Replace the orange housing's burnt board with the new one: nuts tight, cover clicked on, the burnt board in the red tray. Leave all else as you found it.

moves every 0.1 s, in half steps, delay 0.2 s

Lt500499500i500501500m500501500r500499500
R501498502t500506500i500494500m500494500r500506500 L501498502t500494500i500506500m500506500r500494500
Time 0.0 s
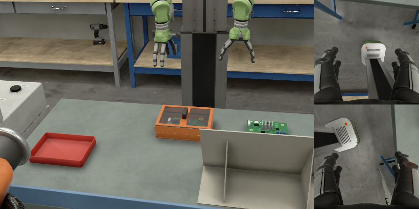C530 R495683684505600497457500410126t518426647i518574647m482574647r482426647e497650756 L579682673493600495402494516126t518574647i518426647m482426647r482574647e596649746

R501496502t500512500i500489500m500489500r500511500 L501496502t500488500i500512500m500512500r500488500
Ri500489500m500489500r500511500 Lt500488500i500512500m500512500r500488500
Rt500509499i500489499m500489499r500511499 Lt500491500i500511500m500511500r500489500
Rt500506500i500489500m500489500r500511500 Lt500494500i500511500m500511500r500489500
Rt500505500i500489500m500489500r500511500 Lt500495500i500511500m500511500r500489500
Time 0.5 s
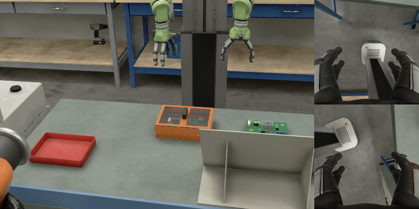C530 R495682684505600497457500410109t518438647i518562647m482562647r482438647e497649756 L579681673493600495402494516107t518562647i518438647m482438647r482562647e596649746

Rt500506500i500488500m500488500r500512500 Lt500495500i500511500m500511500r500489500
Rt500507500i500489500m500489500r500511500 Lt500494500i500511500m500511500r500489500
Rt500508500i500489500m500489500r500511500 Lt500492500i500511500m500511500r500489500
Rt500508500i500488500m500488500r500512500 Lt500492500i500511500m500511500r500489500
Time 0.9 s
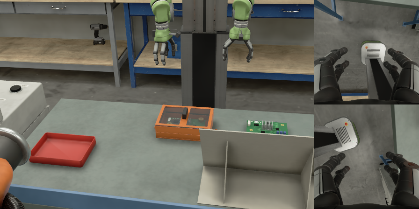C530 R495682684505600498457500410088t518445647i518549647m482549647r482451647e497649756 L579681673493600495402494516088t518555647i518451647m482451647r482549647e596649746

R498494501t500508500i500488500m500488500r500512500 L498494501t500491500i500512500m500512500r500488500
R498482501t500509500i500488500m500488500r500512500e500482500 L498482501t500491500i500512500m500512500r500488500e500484500
R501466502t500509500i500488500m500488500r500512500e500468500 L501466502t500491500i500512500m500512500r500488500e500468500
R501456502t500511500i500495500m500495500r500505500e500458500 L501456502t500490500i500512500m500512500r500488500e500458500
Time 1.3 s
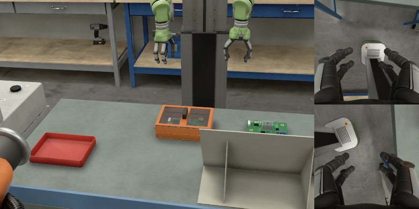C530 R495682684505600498457500410065t518455647i518536647m482536647r482464647e497648756 L579680673493600495402494516065t518545647i518464647m482464647r482536647e596648746

R501458502t500512500i500494500m500494500r500506500e500458500 L501460502t500488500i500506500m500506500r500494500e500458500
R500468500t500512500e500468500 L501470502t500488500i500505500m500505500r500495500e500468500
Rt500503499i500492498m500492498r500508498 Lt500494499i500502499m500502499r500498499
Rt500513496i500477492m500477492r500523492 Lt500492497i500515495m500515495r500485495
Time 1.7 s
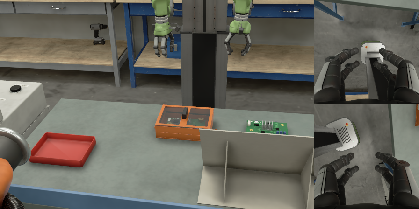C530 R495672684505600498457500410040t518470647i518526647m482526647r482474647e497639756 L579672673493600495402494516038t518530647i518476647m482476647r482524647e596639746

Rt500503499i500497499m500497499r500503499 Lt500497500i500501500m500501500r500499500
Rt500512498i500489497m500489497r500511497 Lt500494499i500508498m500508498r500492498
Rt500497502i500513504m500513504r500487504 Lt500484496i500518493m500518493r500482493
L499498503t500501501i500497501m500497501r500503501 B501500500
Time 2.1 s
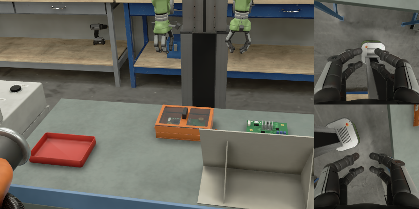C530 R495672684505600498457500410021t518478645i518515644m482515644r482485644e497639756 L579671673493600495402494516025t518523646i518482645m482482645r482518645e596639746

Lt500503502i500491503m500491503r500509503 B507500499
Li500485505m500485505r500515505 B516500498
B528499497
B538499496
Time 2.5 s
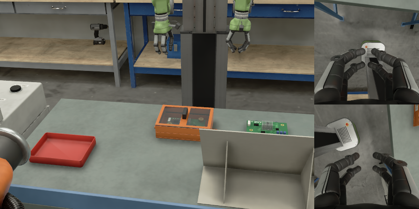C530 R494672683505600497457500410032t518476646i518524646m482524646r482476646e497639753 L578671672493600494402494516023t518521646i518483646m482482646r482518646e596639743

R497504488 B547499496
B553499495
B556499494
B557499494
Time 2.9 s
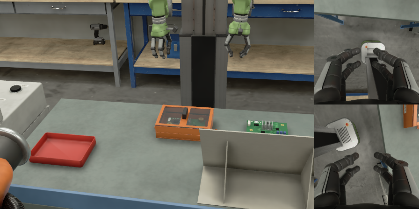C530 R490672666505600497456500410034t518475646i518525647m482525647r482475647e493639735 L574671655493600495402494517028t518522647i518478647m482478647r482522647e592639723

B555499495
B551499495
L500498504 B545499495
B538499496
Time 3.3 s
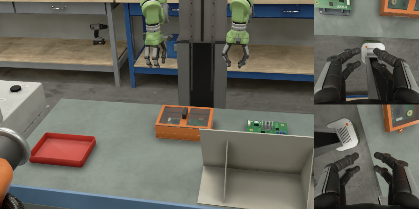C530 R483672641505600498454500411034t518475646i518525647m482525647r482475647e488639714 L567671628493600495402494519028t518522647i518478647m482478647r482522647e587639700

B528500497
B518500498
hold
hold
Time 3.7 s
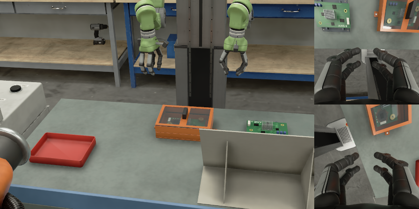C530 R480673629505600498453500412034t518475646i518525647m482525647r482475647e485639702 L563671615493600496402494520028t518522647i518478647m482478647r482522647e584639688

hold
hold
hold
hold
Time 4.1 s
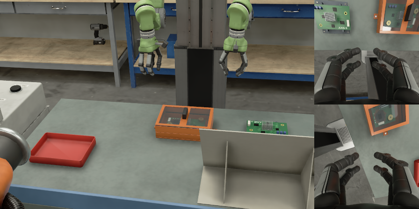C530 R480672630505600497453500412034t518475646i518525647m482525647r482475647e485639702 L563671616493600495402494520028t518522647i518478647m482478647r482522647e584639687

hold
hold
hold
hold
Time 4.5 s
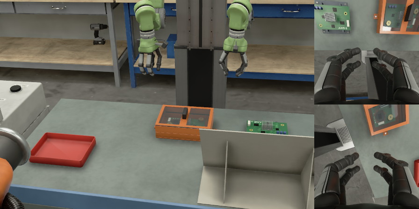C530 R480672629505600498453500412034t518475646i518525647m482525647r482475647e485639702 L563671615493600495402494520028t518522647i518478647m482478647r482522647e584639687

hold
hold
Le500510496
R487502499500500507500 L508502495498500497500
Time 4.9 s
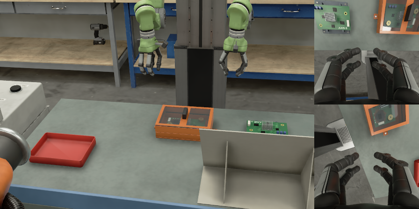C530 R480672630505600497453500412034t518475646i518525647m482525647r482475647e485639702 L563671615493600495402494520028t518522647i518478647m482478647r482522647e584639687

R462504496500500522500 L530506483494498487500
R437502495500500538500 L555512472492496477500
R415496493502502551500 L579514461487496465500
R398482492501502564500 L605508452482496454500
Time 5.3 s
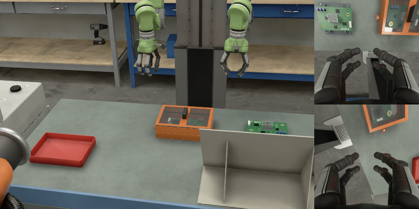C530 R474673629495600497453495412034t518475646i518525647m482525647r482475647e485640701 L568672613499600493402500520028t518522647i518478647m482478647r482522647e583641686

R383460492501500575500 L630498443479498442500
R383434492504498583500 L643482441481498434500
R391406489505498589500 L648464445484498427500
R408384490506498594500 L646442449485500422500
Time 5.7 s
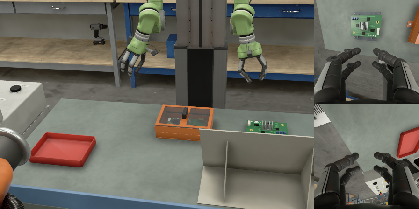C530 R450667627450586499460475412034t518475646i518525647m482525647r482475647e485642699 L592673602533593482408536515028t518522647i518478647m482478647r482522647e582645682

R433368488507496593500 L638416452488504415500
R459356488509496592500 L626396455494506409500
R487350487511496588500 L604382459499508410500
R512348485512496585500 L580368458504510407500
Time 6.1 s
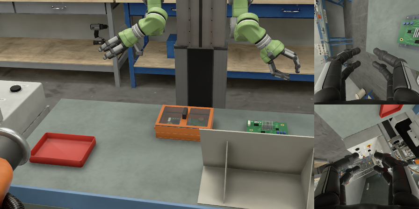C530 R432641624408539500484461409034t518475646i518525647m482525647r482475647e485643696 L623659590577559475442581511028t518522647i518478647m482478647r482522647e582649678

R534352483512498582500 L552352452511512403500
R499496503501500502500 L501494502499500498500
L501494502
hold
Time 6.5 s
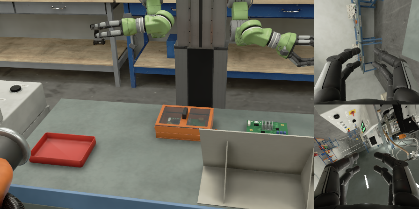C530 R431624622400508500497462407034t518475646i518525647m482525647r482475647e485644695 L634645585591531473472595514028t518522647i518478647m482478647r482522647e581650676

R499500503
hold
L502496503501500497500
L508480505500498488500
L516458506501498476500
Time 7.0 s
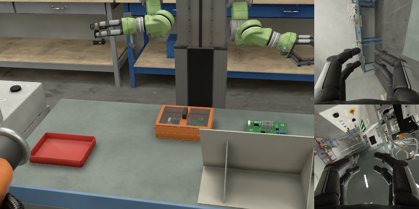C530 R431623622400507499498463407034t518475646i518525647m482525647r482475647e485644695 L635644585591530473473595514028t518522647i518478647m482478647r482522647e581650675

L522434508501496464500
R499498503498500501500 L521416510503492453500
R503482501499500510500 L515388512505490437500
R499500503500500500500 L496522500499502513500
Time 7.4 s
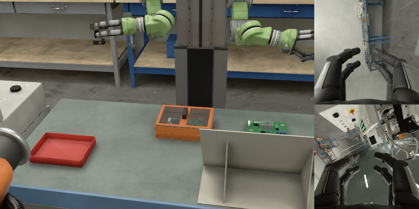C530 R431623623400507499498463407034t518475646i518525647m482525647r482475647e485644695 L638632586596510475494599515028t518522647i518478647m482478647r482522647e581650675

L493522500
hold
hold
hold
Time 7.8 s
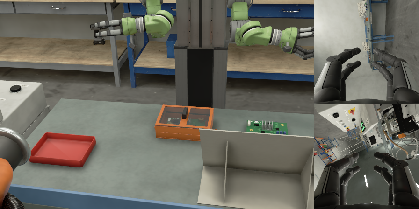C530 R431623623400507499498463407034t518475646i518525647m482525647r482475647e485644695 L638635586596515475488598514028t518522647i518478647m482478647r482522647e581650675

hold
Re500498500 Le501512497
hold
L500498500
L497498495
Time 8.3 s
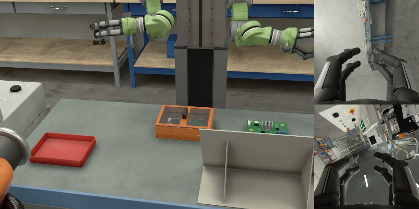C530 R431623623400507499498463407034t518475646i518525647m482525647r482475647e485644695 L637636586595515474488598514028t518522647i518478647m482478647r482522647e581651675

L493500485
L488500474
L486490464500500496500
L487474454500502486500
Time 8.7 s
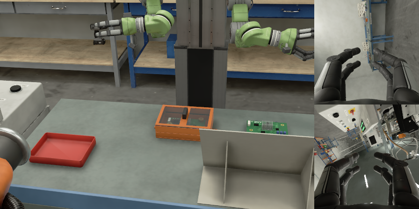C530 R431623623400507499498463407034t518475646i518525647m482525647r482475647e485644695 L636636583595515474488598514028t518522647i518478647m482478647r482522647e581651671

L488452448503504472500
L490424447508504457500
R501492502500500504500 L486404449509504444500
R506474501501500513500 L476388451513506432500
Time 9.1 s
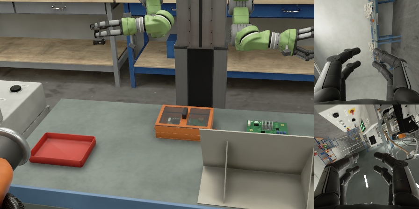C530 R431623622400507499498463407034t518475646i518525647m482525647r482475647e485644695 L633622570596493473513598518028t518522647i518478647m482478647r482522647e580650661

R511450498503500524500 L461386447519506426500
R518428495505498537500 L443390441523506421500
R531408489509498551500 L428402432529508420500
R556386483513498565500 L413420423535508421500
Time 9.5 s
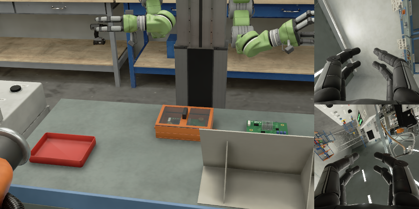C530 R434610621401486498506466406034t518475646i518525647m482525647r482475647e486644694 L623598557579449466560574530028t518522647i518478647m482478647r482522647e580649654

R577376479516498573500 L404444414540508422500
R590386478515498571500e503496493 L403472408544508424500
R600400474518500569500 L405496404549508428500
R612412471520502568500e501496497 L408524402553510435500e505508482
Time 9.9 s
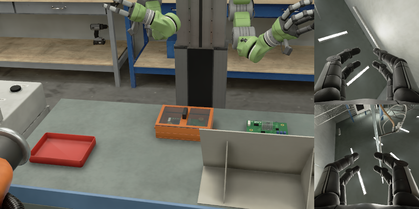C530 R448588617416447494519481404034t518475646i518525647m482525647r482475647e486645692 L605588540547429448587529540028t518522647i518478647m482478647r482522647e580648649

R620426465522502567500 L416550406557512440500
R626440459523502566500 L425568417558514446500
R623456459523502561500 L438578433556516454500
R613476461523502554500 L449586454553516461500
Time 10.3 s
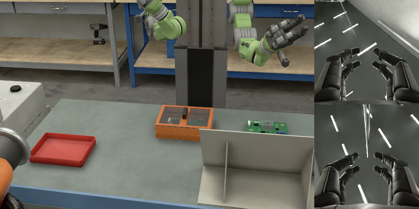C530 R477569608452414483520508402034t518475646i518525647m482525647r482475647e487644690 L585599517511446417590469532028t518522647i518478647m482478647r482522647e580648645

R601484461522504550500 L458590468550514463500
R607496452526506552500 L461602480553512461500
R622510438532506558500 L457618492558516458500
R622526431537508557500 L463630509562518456500
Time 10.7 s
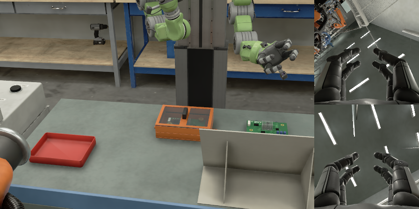C530 R501567597485406468509531405034t518475646i518525647m482525647r482475647e488644689 L575621510492480402578438506028t518522647i518478647m482478647r482522647e581654645

R613540428538508556500 L473632529562518456500
R602558425543508556500 L486632545560518457500
R591574420549510554500 L496634560563518457500e503502512
R577590420553510549500 L505630575565520456500
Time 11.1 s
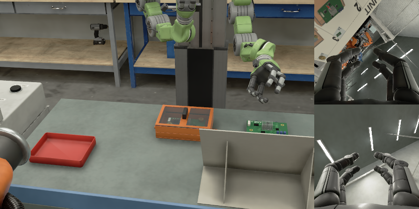C530 R523575582513417447489552416034t518475646i518525647m482525647r482475647e489642688 L570647514481522404557423471028t518522647i518478647m482478647r482522647e582655649

R561604421557508544500 L516624587566520455500
R547620429561504539500 L527616597565522456500
R539630442564500533500 L535600603563522457500
R528636458565500532500 L540580603557520459500
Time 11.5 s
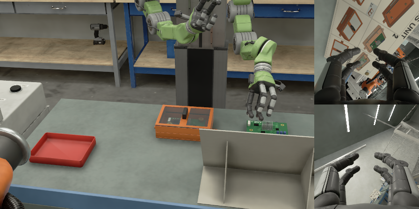C530 R537597565531450419464573442034t518475646i518525647m482525647r482475647e490639687 L573675532483567427526432432028t518522647i518478647m482478647r482522647e582655652

R517638475564500533500 L541560593550518463500
R507642493564500537500 L535542573541514471500
R500646507564500540500 L528524551529510479500
R489644524563498543500 L517512530519506488500
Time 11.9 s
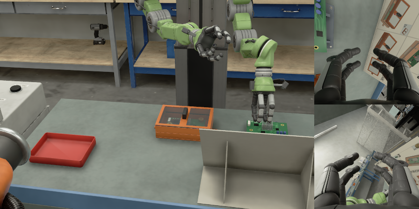C530 R541628558537499407445581477034t518475646i518525647m482525647r482475647e490637687 L582689552496590457501457410028t518522647i518478647m482478647r482522647e582653654

R479638537561498544500 L506504513508502495500
R467626552560496545500
R457620566559496548500
R444608576558494550500
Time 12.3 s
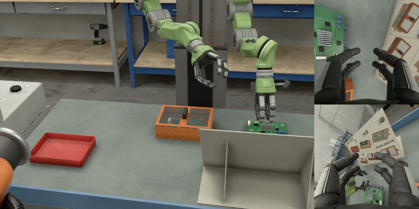C530 R536662567529554421420559511034t518475646i518525647m482525647r482475647e490637688 L584691556500593464496464407028t518522647i518478647m482478647r482522647e582652653

R433594584555494553500
R427572583550494551500 L499498503
R428554577545494547500
R439534561537494538500
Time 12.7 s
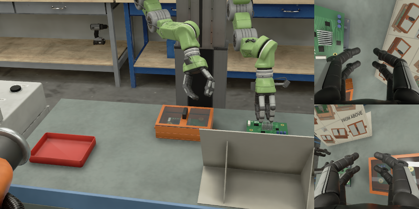C530 R523680582509583445406525522034t518475646i518525647m482525647r482475647e489637688 L584691556500593464496464407028t518522647i518478647m482478647r482522647e582652653

R457518540524496527500
R475508523512498516500
Re506548487
hold
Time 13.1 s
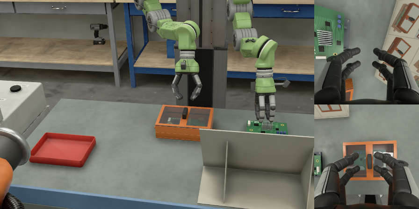C530 R513685592493592461402501521034t518475646i518525647m482525647r482475647e489637688 L584691556500593464496464407028t518522647i518478647m482478647r482522647e582652653

R500498500501500502500
hold
hold
hold
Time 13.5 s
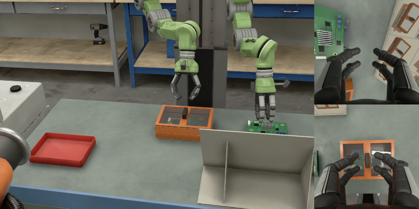C530 R513685592492592462402500521034t518475646i518525647m482525647r482475647e490637687 L584691556500593464496464407028t518522647i518478647m482478647r482522647e582652653

hold
R498498504
R499498506 L498498504
hold
L498496504
hold
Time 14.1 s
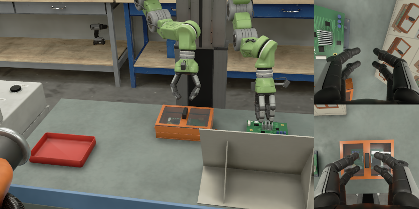C530 R513685592492592462402500521034t518475646i518525647m482525647r482475647e490637687 L584691556500593464496464407028t518522647i518478647m482478647r482522647e582652653

L499498503
R499502503502500499500 Le501488502
R499516503503500498500e501502494 Le499486503
R498534501506500498500
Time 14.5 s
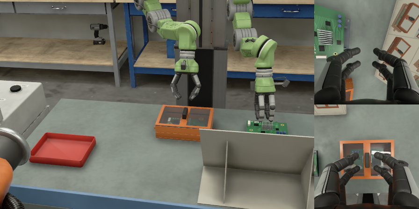C530 R513685592492592462402500521034t518475646i518525647m482525647r482475647e490636687 L584691556500593464496464407028t518522647i518478647m482478647r482522647e582651654

R498554504511500498500
R498556501509500496500
R499550503508500497500
R499538503
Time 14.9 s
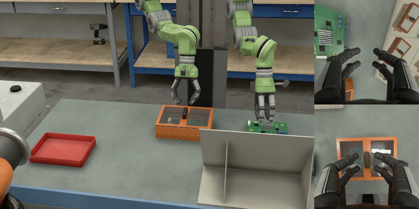C530 R513694592493594468402500521034t518475646i518525647m482525647r482475647e490639685 L584691556500593464496464407028t518522647i518478647m482478647r482522647e582650654

R499530503 L499498503
R498524504
R499512503
hold
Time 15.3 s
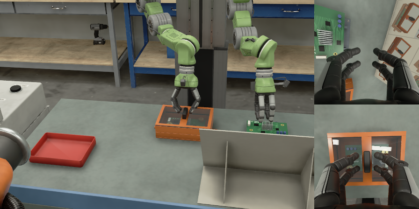C530 R513702592494595470402500521034t518475646i518525647m482525647r482475647e490641684 L584691556500593464496464407028t518522647i518478647m482478647r482522647e582650654

hold
Rt500503500i500497500m500497500r500503500
Rt500504500i500495500m500495500r500505500
Rt500504500
Rt500504500i500495500m500495500r500505500
